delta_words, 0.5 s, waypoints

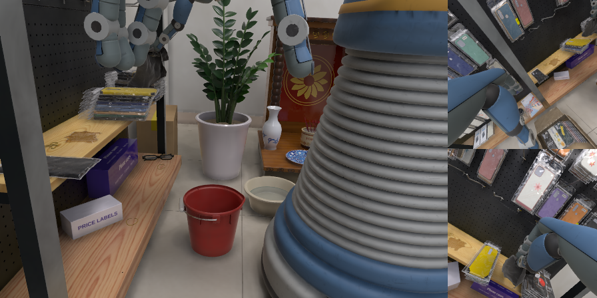R -199 48 993, -39 92 1, -92 -39 3, 0, tips 25 64 198, 37 85 201, 7 82 197, -22 80 194. L -11 25 362, 0 100 0, 99 0 -16, 154, tips 26 17 196, 37 -167 198, 7 -168 200, -22 -169 194. Camera 712, 2 35 94, 100 -4 0

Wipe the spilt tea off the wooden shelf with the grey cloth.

R right 27 up 38 near 107 ccw 4t505533486i499477491m501494497r500500500 L right 0 tipaway 0r500500500
